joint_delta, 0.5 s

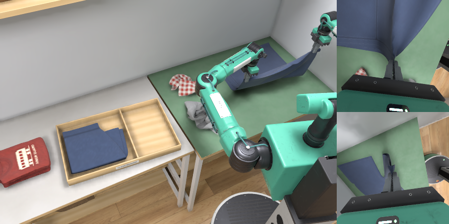R joints 113 37 -111 56 -72 95 -81, 743 -387 1058, 1 0 -100, -99 -14 -1, 3. L joints 93 13 -89 72 93 -92 -20, 675 13 934, -1 -1 -100, -98 -20 1, 3. Torso joints 544. Base. Camera -539 673 2166, 63 -11 -76, -14 -99 3

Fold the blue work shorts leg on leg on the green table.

R501501500501499500501503 L500500500500500500500499 B500500500
